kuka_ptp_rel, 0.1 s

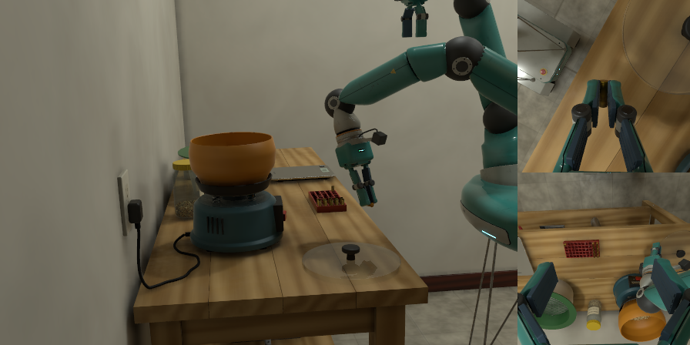R joints -41 15 64 -16 113 36, 360 -92 1318, 0 0 -100, 0 100 0, 96. L joints -20 55 70 -33 85 -27, 529 109 961, -19 36 -91, 88 47 0, 8. Torso joints 566. Camera 844 1356 1331, -5 -97 -23, -100 6 -4

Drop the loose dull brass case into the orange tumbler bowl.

L: PTP_REL {A1 -0.80, A2 0.63, A3 -2.48, A4 -1.59, A5 1.91, A6 -3.99}
L: GRIP(0.0)
